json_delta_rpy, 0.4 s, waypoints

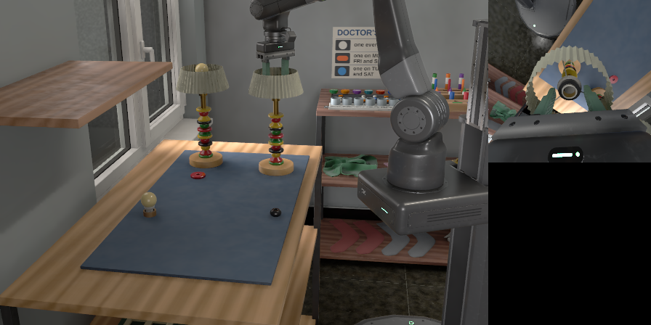R 321 -405 298, 0 0 -100, 95 32 0, 55. Base. Camera 838 1338 699, -22 -91 -34, -97 24 -2

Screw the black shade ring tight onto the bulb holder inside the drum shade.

{"arm": {"position": {"x": -0.1, "y": -0.2, "z": 0.9}, "rotation": {"roll": 0.1, "pitch": -0.1, "yaw": 50.7}}, "base": {"forward": -0.2, "left": -0.1, "turn_left": 0.0}}
